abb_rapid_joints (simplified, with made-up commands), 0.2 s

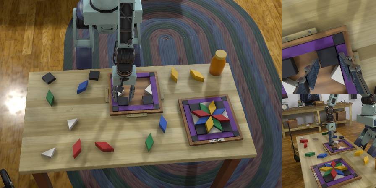R joints -17 39 -10 118 13 24 -2, 445 54 40, 0 -2 -100, -1 -100 2, 52. Torso joints 303. Base. Camera 1348 -12 1334, -57 9 -81, 10 99 4
MoveAbsJ [-16.9,39.0,-10.3,118.3,12.8,24.1,-2.3], v10, fine, tool0;
g_MoveTo 52.0;
Set_torso [303.4];
Set_base [0.0,0.0,0.0];

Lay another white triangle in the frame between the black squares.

MoveAbsJ [-17.0,37.3,-10.9,118.3,12.4,25.7,-2.0], v80, fine, tool0;
Set_base [-0.2,0.1,0.0];
